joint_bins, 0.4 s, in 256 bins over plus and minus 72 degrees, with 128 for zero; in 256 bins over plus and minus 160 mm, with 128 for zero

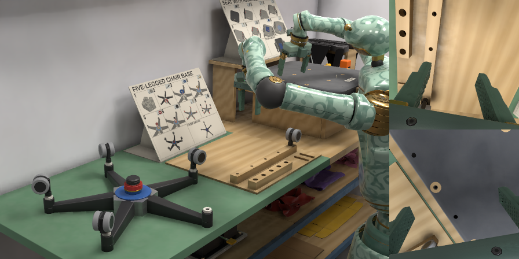R joints 156 61 -113 115 149 -124 132, 477 -330 274, 18 -15 -97, -64 -77 0, 110. L joints 118 22 -80 89 147 -129 3, 545 78 218, 1 -2 -100, 92 -38 2, 58. Torso joints 174. Base. Camera 103 1836 758, 33 -89 -32, -94 -34 0

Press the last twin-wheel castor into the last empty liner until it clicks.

128 128 128 128 128 128 128 255 134 108 124 133 128 139 150 135 127 128 128 128
